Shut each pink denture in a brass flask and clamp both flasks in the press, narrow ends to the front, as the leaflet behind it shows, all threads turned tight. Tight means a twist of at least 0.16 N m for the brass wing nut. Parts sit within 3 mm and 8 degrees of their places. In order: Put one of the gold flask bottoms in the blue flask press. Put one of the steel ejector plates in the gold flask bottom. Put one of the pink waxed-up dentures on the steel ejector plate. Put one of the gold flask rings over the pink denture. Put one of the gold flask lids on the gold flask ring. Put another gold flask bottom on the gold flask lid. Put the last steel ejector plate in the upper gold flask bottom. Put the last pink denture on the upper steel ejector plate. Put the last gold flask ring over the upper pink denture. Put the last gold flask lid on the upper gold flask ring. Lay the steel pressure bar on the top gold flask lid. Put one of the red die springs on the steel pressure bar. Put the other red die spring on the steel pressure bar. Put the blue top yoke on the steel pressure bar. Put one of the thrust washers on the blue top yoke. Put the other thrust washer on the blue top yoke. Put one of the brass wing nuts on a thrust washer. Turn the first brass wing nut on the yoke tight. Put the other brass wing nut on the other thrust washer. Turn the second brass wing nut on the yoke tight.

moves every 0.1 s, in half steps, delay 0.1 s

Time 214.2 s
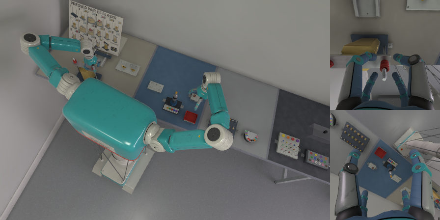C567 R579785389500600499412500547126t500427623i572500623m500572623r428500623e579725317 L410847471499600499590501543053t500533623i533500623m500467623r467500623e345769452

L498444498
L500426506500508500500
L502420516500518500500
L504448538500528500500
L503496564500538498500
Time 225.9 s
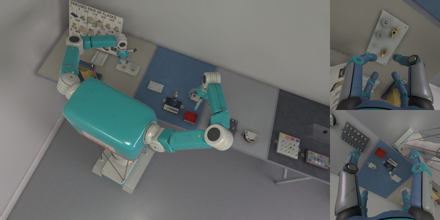C567 R579785389500600499412500547126t500427623i572500623m500572623r428500623e579725317 L460866502499600499580500440050t500532623i531500623m500469623r469500623e397797474

L546530516
L526518510500498500500
L510504504
L502498500
hold
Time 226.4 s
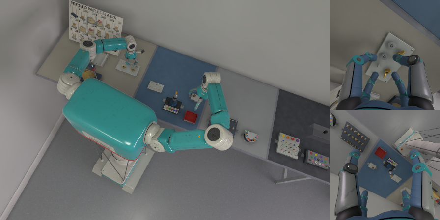C567 R579785389500600499412500547126t500427623i572500623m500572623r428500623e579725317 L471874506499600499583500444050t500532623i531500623m500469623r469500623e412801472

hold
L498520500t500491500i492500500m500508500r508500500
L498542500t500497499i497500499m500503499r503500499
L498552498t500490497i486500496m500514496r514500496
L498546498t500495500i496500500m500505500r504500500
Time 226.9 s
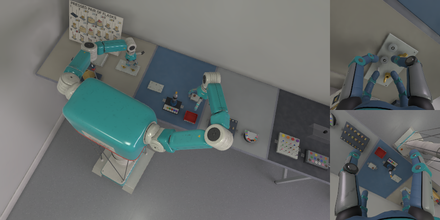C567 R579785389500600499412500547126t500427623i572500623m500572623r428500623e579725317 L471880506499600499583500444040t500527623i527500622m500473623r473500622e413804471

L500534498t500497501m500502501
L500522500t500498501i499500502m500501502r500500502
L498510500i498500500m500502500r501500500
L498502498t500490496i485500494m500515494r515500494
Lt500482491i475500486m500525486r525500486
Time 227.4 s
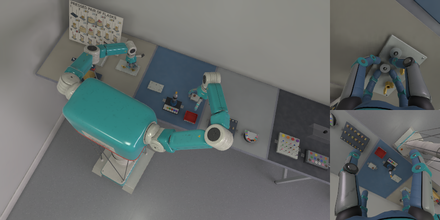C567 R579785389500600499412500547126t500427623i572500623m500572623r428500623e579725317 L471887506499600499582500443028t500521623i521500622m500479623r478500622e417808468

Lt500482490i475500485m500525485r525500485
Lt500508504i509500505m500490505r490500505
Lt500512506i512500507m500487507r486500508
Lt500513506i514500507m500485507r485500508
L500500500t500506502i508500503m500492503r493500503
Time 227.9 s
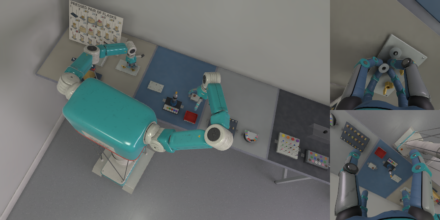C567 R579785389500600499412500547126t500427623i572500623m500572623r428500623e579725317 L471888506499600499582500443023t500518623i517500622m500483622r481500623e416808468

L498504500r498500501
L498506500i504500501
Lt500499500r499500500
Lt500498500r500500499
hold
Lr501500500
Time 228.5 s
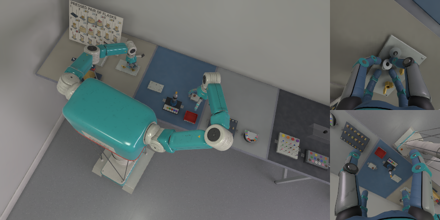C567 R579785389500600499412500547126t500427623i572500623m500572623r428500623e579725317 L471887506499600499582500443029t500521624i520500623m500479623r478500624e417808468

Lt500499499r501500500
Lt500496499i500500501m500500501r502500500
L498500498500500500500t500497499i498500499m500502499r503500499
L498492498t500496499i495500498m500505498r505500498
L498490498i494500498m500506498r505500498
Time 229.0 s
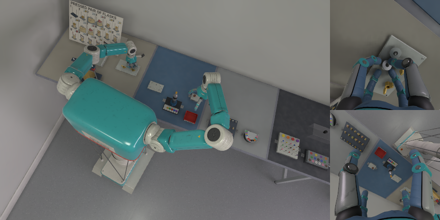C567 R579785389500600499412500547126t500427623i572500623m500572623r428500623e579725317 L471887506499600500582500443025t500518623i520500623m500480623r480500623e417808468

hold
Lt500501501i501500501m500499501r498500501
Lt500500501i501500501m500499501r499500501
Lt500498499i498500499m500502499r502500499
Lt500499500i501500501m500499501r499500501
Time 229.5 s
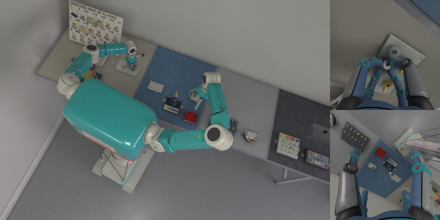C567 R579785389500600499412500547126t500427623i572500623m500572623r428500623e579725317 L471886506499600499582500443020t500516623i516500622m500483622r483500622e416807469

Lt500497499i497500499m500503499r503500499
Lm500503499
L500488498t500501501i501500501m500499501r499500501
L498476498t500499499i497500499m500502499r502500499
L492448498500498500500t500502501i502500501m500498501r499500501
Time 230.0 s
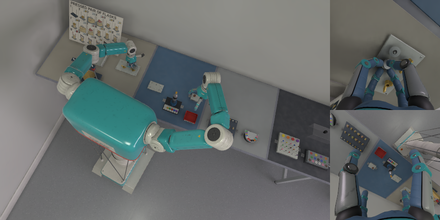C567 R579785389500600499412500547126t500427623i572500623m500572623r428500623e579725317 L471886506499600499582500443014t500514622i514500622m500486622r485500622e416807469

L484422496500496500500m500499501
L460402490500490500500
L434396481500482500500
L408404477500474500500
L390420473498466500500
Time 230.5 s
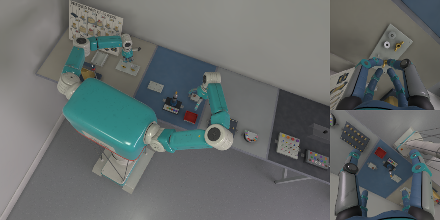C567 R579785389500600499412500547126t500427623i572500623m500572623r428500623e579725317 L463865504500600500587500450018t500515623i516500623m500484623r484500623e400796474

L380436467498458500500
L376448467498450500500
L374454467498446502500
L374456467498444502500
L372456467500444500500
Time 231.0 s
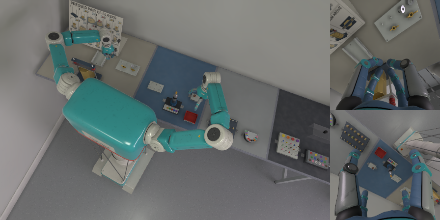C567 R579785389500600499412500547126t500427623i572500623m500572623r428500623e579725317 L431849496500600500599500489018t500515623i516500623m500484623r484500623e367783468

L372458467500450500500
L370458467500456502500
L372458467498464502500
L382460469498474500500
L394464473500482500500
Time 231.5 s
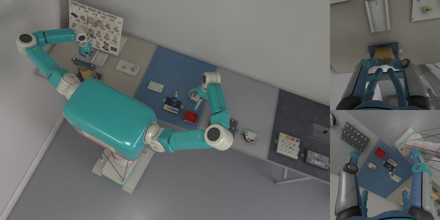C567 R579785389500600499412500547126t500427623i572500623m500572623r428500623e579725317 L397838487499600500594501533018t500515623i516500623m500484623r484500623e341764447

L418472479500488500500
L442478486500492500500
L468488494
hold
L498498500
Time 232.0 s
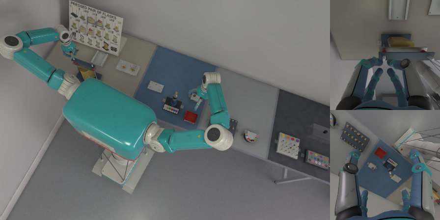C567 R579785389500600499412500547126t500427623i572500623m500572623r428500623e579725317 L378831482500600500590500543018t500515623i516500623m500484623r484500623e336749431

hold
Lt500503500i503500500m500497500r497500500
Lt500509500i509500500m500491500r490500500
Lt500519500i519500500m500481500r485500500
Lt500522500i523500500m500477500r475500500
Lt500525500i526500500m500474500r471500500
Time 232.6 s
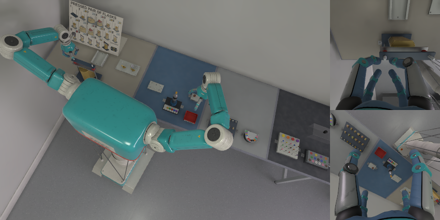C567 R579785389500600499412500547126t500427623i572500623m500572623r428500623e579725317 L377831482500600500590500543035t500525623i523500623m500476623r477500623e336749431

Lt500522501i522500501m500478501r475500501
Lt500528500i530500500m500471500r474500500
Lt500524500i526500500m500474500r476500500
hold
Lt500507499
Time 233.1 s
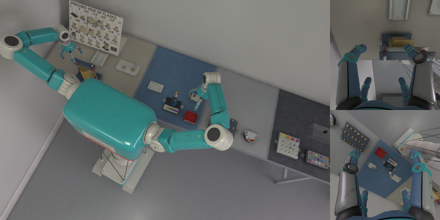C567 R579785389500600499412500547126t500427623i572500623m500572623r428500623e579725317 L377831482500600500590500543115t500565624i564500624m500437625r437500624e336749431

Lt500503499i503500499m500497499r496500499
Lt500501500
L512484500t500501500r499500500
L528468500500504500500
L566478503500508500500
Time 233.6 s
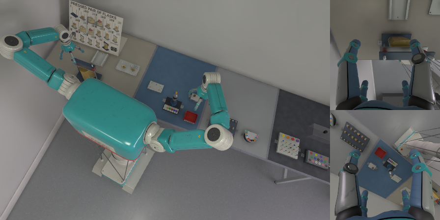C567 R579785389500600499412500547126t500427623i572500623m500572623r428500623e579725317 L378830482500600500590501543126t500573623i572500623m500428623r427500623e336749431

L604504505500512500500
L622526507500520500500
L630538507500526500500e555586600
L630546505500530500500
L630548505500536500500
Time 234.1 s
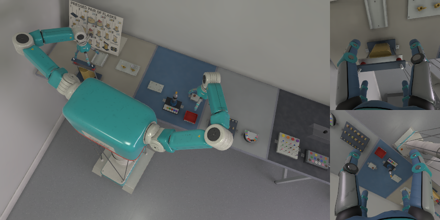C567 R579785389500600499412500547126t500427623i572500623m500572623r428500623e579725317 L405833483500600499596501529126t500573623i572500623m500427623r427500623e343765450

L628550503500542500500
L628550505500544498500
L626554505500542498500
L624556503502538500500
L620564503502532500500
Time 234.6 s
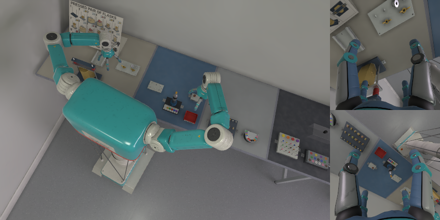C567 R579785389500600499412500547126t500427623i572500623m500572623r428500623e579725317 L440847486499600499600501492126t500573623i573500623m500427623r427500623e371786470

L614574503500528498500
L592582503500520498500
L566584501502514498500
L538574498502510498500
L514556498
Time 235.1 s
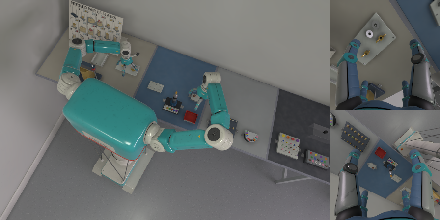C567 R579785389500600499412500547126t500427623i572500623m500572623r428500623e579725317 L467868487499600499595501469126t500573623i573500623m500427623r427500623e398801473

L502530498500502500500
L500510498
L500498500
hold
hold
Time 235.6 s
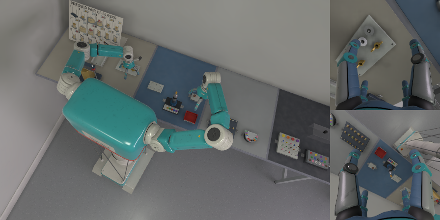C567 R579785389500600499412500547126t500427623i572500623m500572623r428500623e579725317 L469876487499600499594501467126t500573623i573500623m500427623r427500623e402805471

hold
L496512498
L492526498
L494530498
L498524498
L500518498
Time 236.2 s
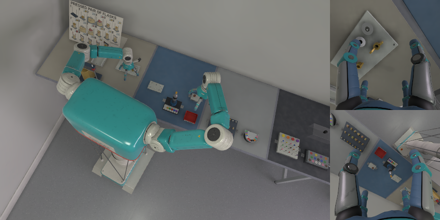C567 R579785389500600499412500547126t500427623i572500623m500572623r428500623e579725317 L468882487499600499594501467126t500573623i573500623m500427623r427500623e402807470

L498514498
hold
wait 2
L500498500
L502498500
L502500500
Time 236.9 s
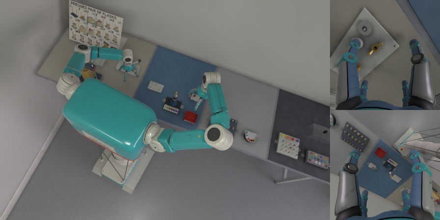C567 R579785389500600499412500547126t500427623i572500623m500572623r428500623e579725317 L468885487499600499594501467126t500573623i573500623m500427623r427500623e402809470

hold
L500500498
L500500496
L500500496
L500500494
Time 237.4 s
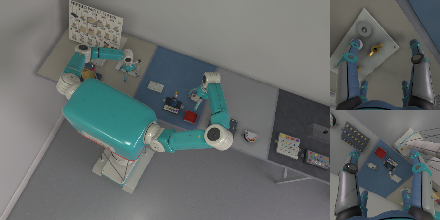C567 R579785389500600499412500547126t500427623i572500623m500572623r428500623e579725317 L468885487499600499594501467126t500573623i573500623m500427623r427500623e403809469

L500500492
L500500492
L498500492
L498500492
L496500494
